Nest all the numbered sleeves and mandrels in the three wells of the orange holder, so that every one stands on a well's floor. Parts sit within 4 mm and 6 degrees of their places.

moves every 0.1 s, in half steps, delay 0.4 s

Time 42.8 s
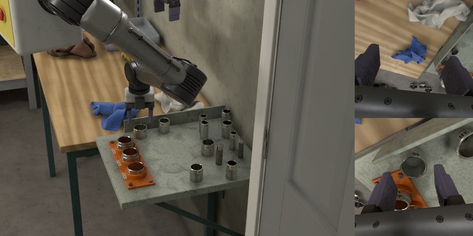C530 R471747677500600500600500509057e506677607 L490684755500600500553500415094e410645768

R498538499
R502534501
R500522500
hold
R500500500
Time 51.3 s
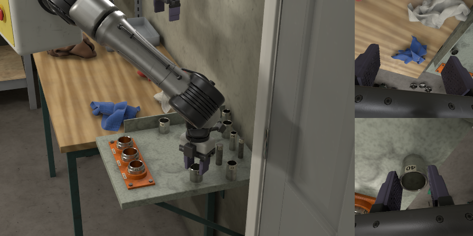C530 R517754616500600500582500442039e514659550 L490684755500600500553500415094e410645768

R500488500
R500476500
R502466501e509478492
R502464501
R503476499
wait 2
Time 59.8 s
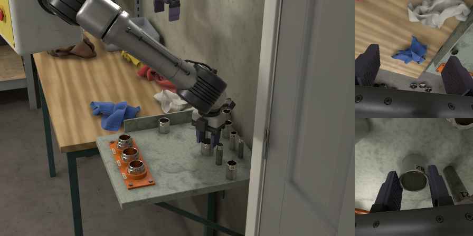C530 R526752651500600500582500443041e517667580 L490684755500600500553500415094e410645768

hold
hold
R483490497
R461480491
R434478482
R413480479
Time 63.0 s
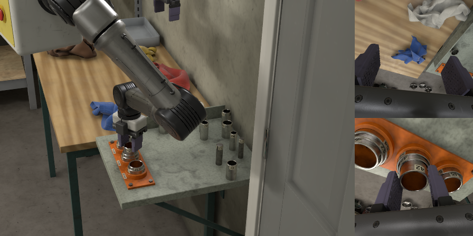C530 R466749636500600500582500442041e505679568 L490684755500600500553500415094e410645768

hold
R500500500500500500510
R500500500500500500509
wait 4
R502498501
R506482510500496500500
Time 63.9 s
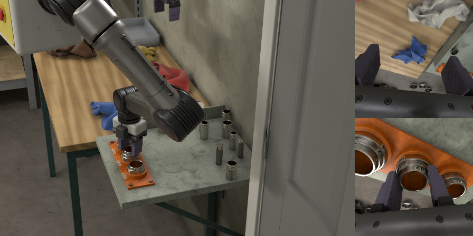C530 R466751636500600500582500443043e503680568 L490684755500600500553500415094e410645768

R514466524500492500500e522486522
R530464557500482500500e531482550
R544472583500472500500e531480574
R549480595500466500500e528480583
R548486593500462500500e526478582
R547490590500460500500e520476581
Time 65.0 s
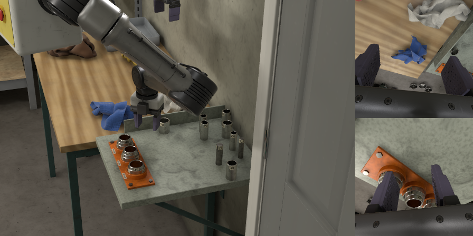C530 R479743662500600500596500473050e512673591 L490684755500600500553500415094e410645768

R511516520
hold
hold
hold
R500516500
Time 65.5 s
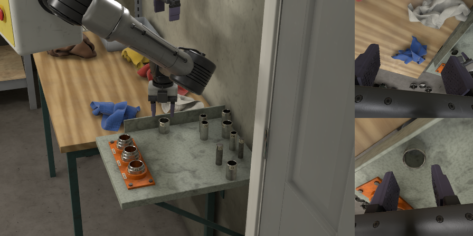C530 R490745683500600500600500500050e511670610 L490684756500600500553500415094e410645768

R500532500
R498538499
R498534499
R500522500
hold
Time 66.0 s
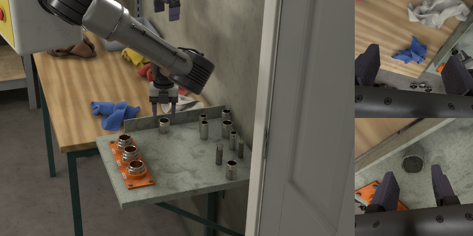C530 R490748683500600500600500500050e510671611 L491684755500600500553500415094e410645768

hold
R500500500500498500476
hold
hold
R500498500
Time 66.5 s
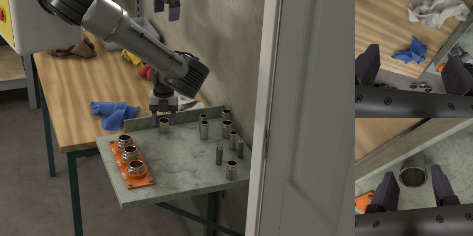C530 R490754683500600500600500500050e508673611 L490684755500600500553500415094e410645768

hold
hold
hold
hold
R500488500
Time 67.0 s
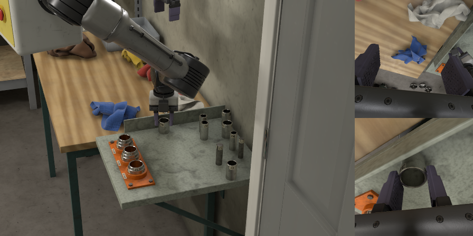C530 R490754683500600500600500501037e508673611 L490684755500600500553500415094e410645768

R500476500
R502466501
R502466501e516482496
R500478500e513486498
hold
hold
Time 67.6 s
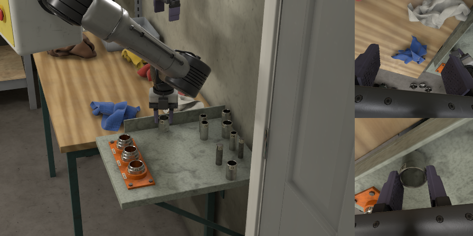C530 R490750683500600500600500501037e509672611 L490684755500600500553500415094e410645768

hold
R495488481500504500500
R487476458500510500500
R479472425500516500500
R470474404499522502500
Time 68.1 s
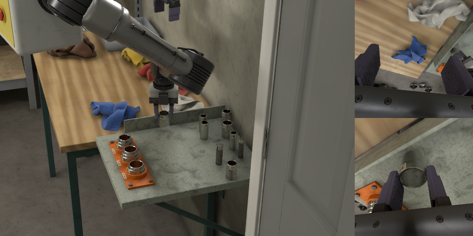C530 R490746683500600500600500500037e511670610 L490684755500600500553500415094e410645768

R466478392499528502500
R466480392500532500500
R467480393500534500500e499498402
R466482392499534502500e495494402
R467486390499534502500e488494401
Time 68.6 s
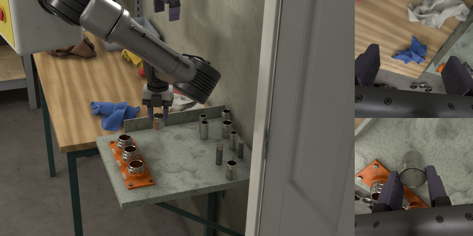C530 R485740666500600500599500487037e515670597 L490684755500600500553500415094e410645768

R465490389500532500500e482492399
R466498392500528500500
R469508399500524500500
R478522427500516500500
R487532458500508500500
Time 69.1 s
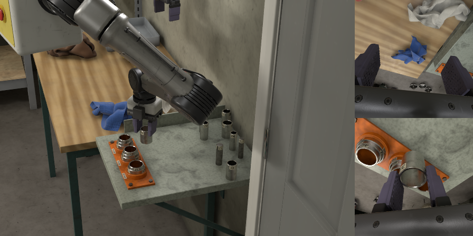C530 R476736637500600500590500457037e514669570 L490684755500600500553500415094e410645768

R495524485499504502500
hold
hold
hold
R499504502
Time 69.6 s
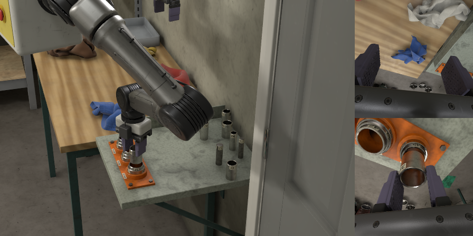C530 R470740618500600500582500443037e508668550 L490684755500600500553500415094e410645768

R501510503
R502512501
R500516500
R500528500
R500540500
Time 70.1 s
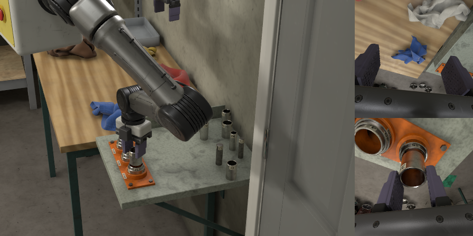C530 R470741618500600500582500443037e507668550 L490684755500600500553500415094e410645768

R500536500
R500526500
R500514500
hold
hold
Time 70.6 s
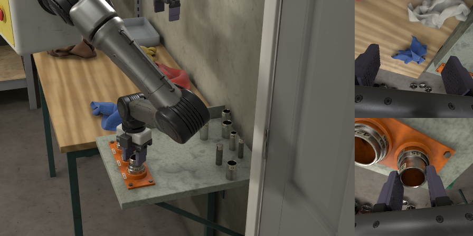C530 R470749618500600500582500443037e506671551 L490684755500600500553500415094e410645768

R500500500501500498510
R500500500501500498509
R500500500500500500500
hold
hold
hold
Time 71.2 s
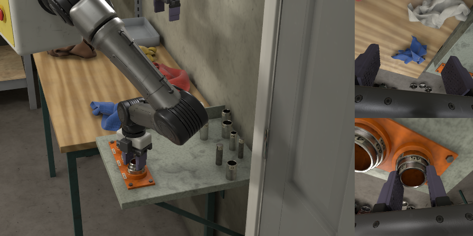C530 R470751618500600500582500443037e505672551 L490684755500600500553500415094e410645768

R502496501
R504480500e512488500
R516462500
R549458499
R582464499
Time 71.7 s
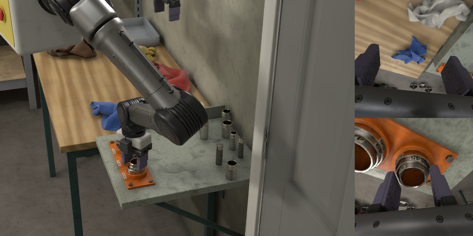C530 R470751618500600500582500443046e505672551 L490684755500600500553500415094e410645768

R599474500
R604486500
R606494501
R606496501e523462500
R608498501
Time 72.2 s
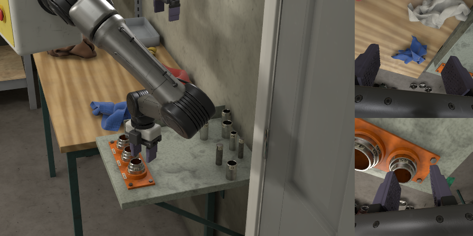C530 R483743618500600500582500443046e511662548 L490684755500600500553500415094e410645768

R608500501
R607500500
R606500501
R606502501
R598504502
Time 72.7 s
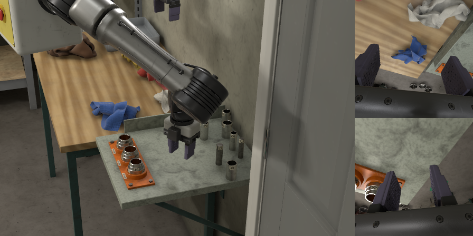C530 R511741618500600500582500443046e517653548 L491684755500600500553500415094e410645768

R578506501
R551510500e510498519
R525508501
hold
hold
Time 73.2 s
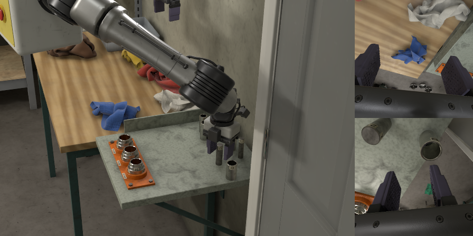C530 R536742619500600500582500443046e520651552 L490684755500600500553500415094e410645768

hold
R499516497
R498530499
R497538501
R499536502
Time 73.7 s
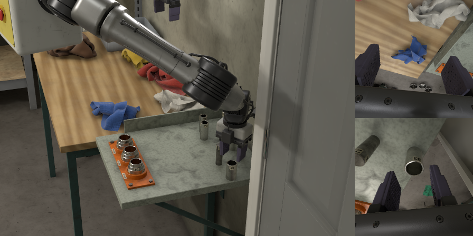C530 R543743619500600500582500443046e521651555 L490684755500600500553500415094e410645768

R500522500
hold
hold
R502500501500500500475
hold
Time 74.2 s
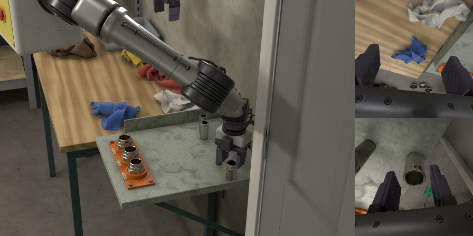C530 R543750619500600500582500443046e520655558 L490684755500600500553500415094e410645768

R500500500
hold
hold
hold
hold
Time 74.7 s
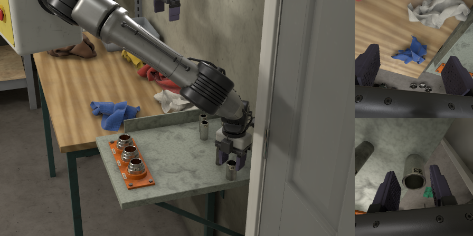C530 R543751619500600500582500443041e520656558 L490684755500600500553500415094e410645768

hold
R500488500
R500476500
R502466501
R501466498
R500476500
hold
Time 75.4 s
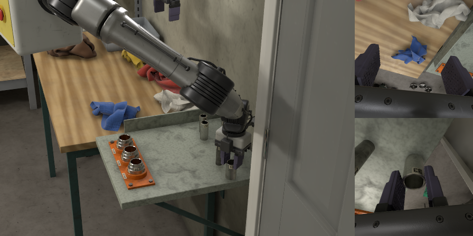C530 R543750619500600500582500443032e520655557 L490684755500600500553500415094e410645768

hold
hold
R483490506
R460480516
R433478528
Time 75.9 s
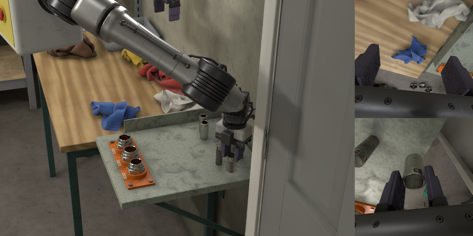C530 R543744619500600500582500443032e520652555 L490684755500600500553500415094e410645768

R413480538e500502504
R401482542e502508513
R400484544
R397488542
R396488544
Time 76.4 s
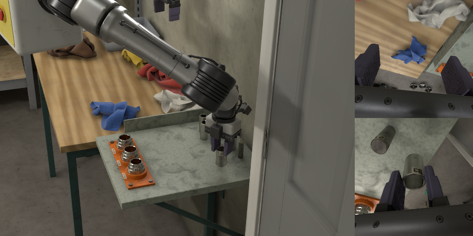C530 R530740624500600500582500443032e520652554 L490684755500600500553500415094e410645768

R398488545
R400488544
R399488543e491536551
R399488543e487538557
R400488544e483542562
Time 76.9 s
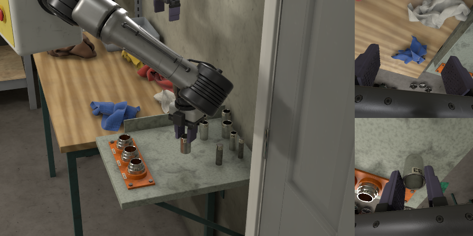C530 R506737634500600500582500443032e519657559 L490684755500600500553500415094e410645768

R399492543e476546565
R399496543e470548568
R402500540e464546567
R426510531
R457518519
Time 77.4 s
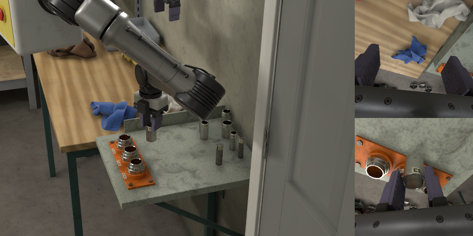C530 R479734646500600500582500443032e516668573 L491684755500600500553500415094e410645768

R482514508
hold
hold
hold
hold
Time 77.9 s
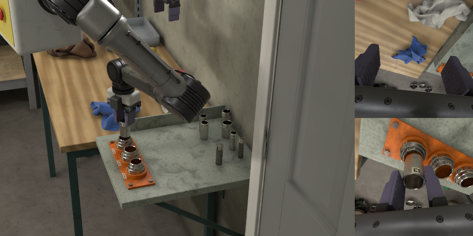C530 R460736653500600500582500443032e508678587 L490684755500600500553500415094e410645768

R503504499
R503510499
R501516498
R500520500
R500536500
R500548500
R498546499
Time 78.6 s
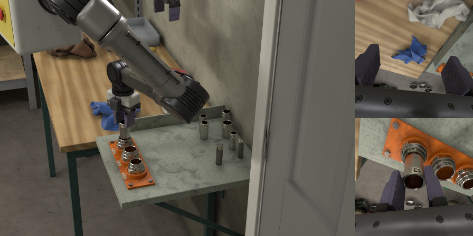C530 R460737653500600500582500443032e507679588 L490684755500600500553500415094e410645768

R500532500
R500516500
hold
R500500500
hold
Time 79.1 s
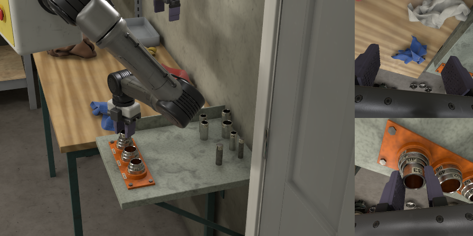C530 R460748653500600500582500443032e503682587 L490684755500600500553500415094e410645768

R500500500500500500510
R500500500500500500509
hold
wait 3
R503498499
R506480501e512490503
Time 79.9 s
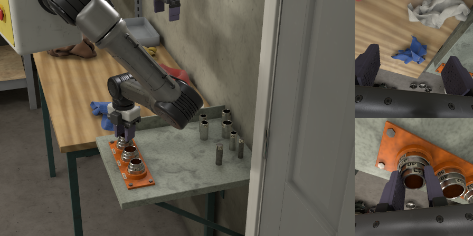C530 R460749653500600500582500443038e503683587 L490684755500600500553500415094e410645768

R516464505500502500506e521482503
R545460514501508498500
R576466524502514497500
R597476529502518497500
R603488530503520495500
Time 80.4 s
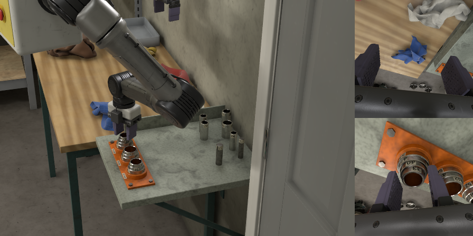C530 R461746654500600500582500443041e504682587 L490684755500600500553500415094e410645768

R605496531506522494500e523474500
R605500531506524494500e521476503
R605502531506526494500e515482506
R603504530504526493500e510488510
R603502530504526493500e509488517
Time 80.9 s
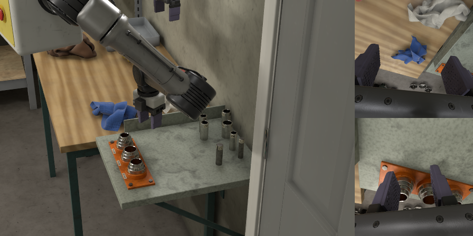C530 R482740660504600502572499431047e511675586 L491684755500600500553500415094e410645768

R602502532506526494500e509488521
R605502531506524494500e508488526
R602504532504522493500e505490531
R602506532504522493500e502492536
R595508528503518495500e502492540
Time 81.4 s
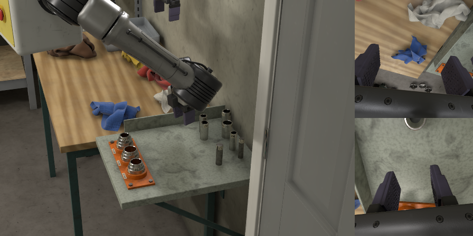C530 R510741669510599505554499416047e515670589 L490684755500600500553500415094e410645768

R574508520503514495500e499494537
R549510515502508497500
R524508507
hold
hold
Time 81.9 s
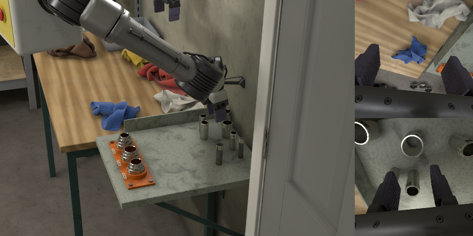C530 R538742677516599506536500407047e516667600 L491684755500600500553500415094e410645768

hold
R500516500
R500532500
R497538501
R497534501
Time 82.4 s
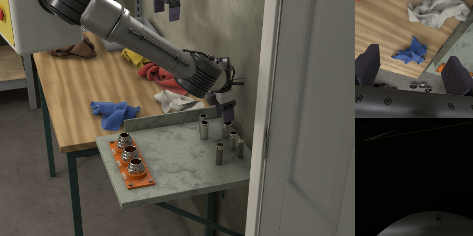C530 R541743678517598506535500406047e516667602 L490684755500600500553500415094e410645768

R500520500
hold
hold
R500500500500500500476
hold
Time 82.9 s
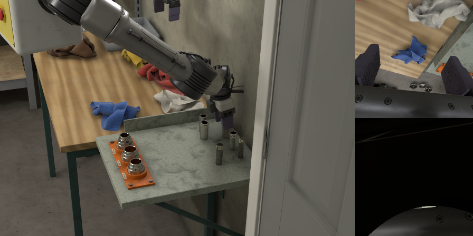C530 R541751678517598506535500406047e513670604 L490684755500600500553500415094e410645768

hold
hold
hold
hold
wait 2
R500488500
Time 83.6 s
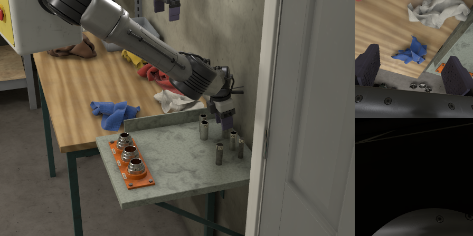C530 R541751678517598506535500406034e512671605 L490684755500600500553500415094e410645768

R500476500
R503466499
R503464499
R500476500
hold
hold
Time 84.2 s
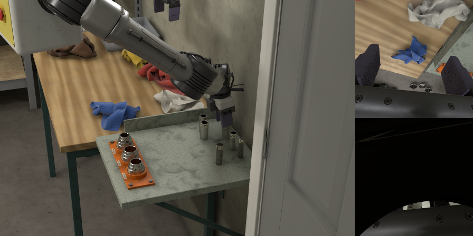C530 R541747678517598506535500406034e514669603 L490684755500600500553500415094e410645768

hold
R498480499
R491458495e518482481
R472438484e523476460
R452434472e521480448
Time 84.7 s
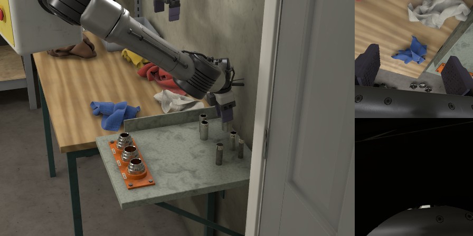C530 R541744678517598506535500406034e515668602 L490684755500600500553500415094e410645768

R428448460e511492442
R415466455e502502441
R408484451e494510446
R406496450e490514453
R405504449e486518457
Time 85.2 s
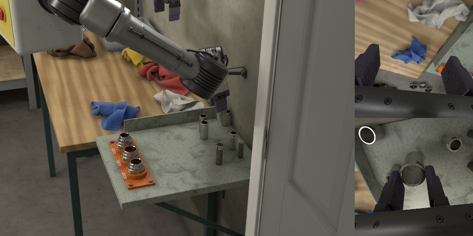C530 R534731674517598506535500406034e519664594 L491684755500600500553500415094e410645768

R406506450e481520461
R406506450e479520465
R405506452e479522469
R408506451e477524473
R408506451e474526473
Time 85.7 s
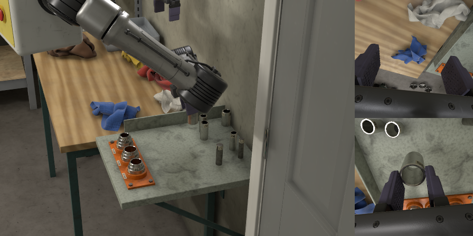C530 R507729659517598506535500406034e517668578 L490684755500600500553500415094e410645768

R406508450e470526476
R408510451e466528478
R410514452e464530479
R417518456e464532482
R436524467e470526487
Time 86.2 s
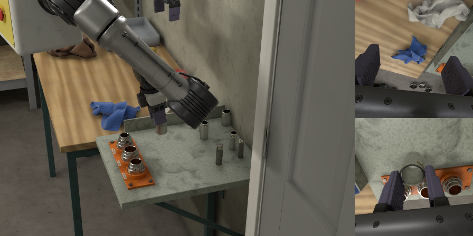C530 R482730646517598506535500406034e510674570 L490684755500600500553500415094e410645768

R461524480
R486516492
R497506498
hold
hold
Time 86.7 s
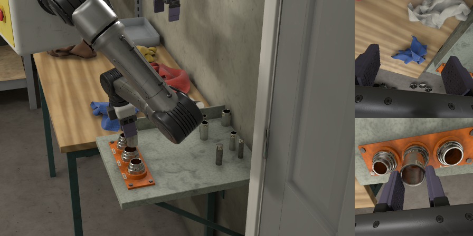C530 R463736636517598506535500406034e502681566 L490684755500600500553500415094e410645768

R503504499
R503510499
R501516498
R500522500
R500536500
R500546500
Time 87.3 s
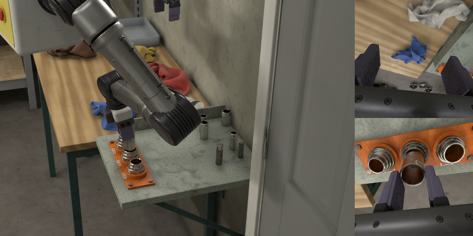C530 R463737635517598506535500406034e501681565 L490684755500600500553500415094e410645768

R500544500e493508505
R500532500e497504505
R500516500
hold
R500500500
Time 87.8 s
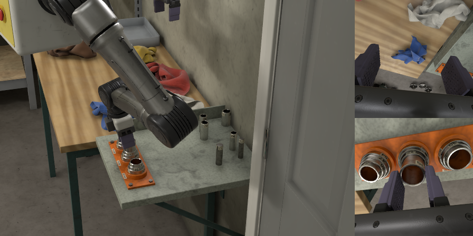C530 R463745635517598506535500406034e499683565 L490684755500600500553500415094e410645768

hold
R500500500500500500510
R500500500500500500509
hold
hold
hold
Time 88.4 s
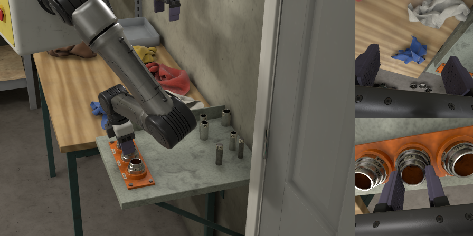C530 R463749635517598506535500406034e498684566 L490684755500600500553500415094e410645768

hold
R502498501
R505480503
R516462509500498500497
R542458527499488502500
R569464545495478504500e550462529
R588474556494472506500e557454540
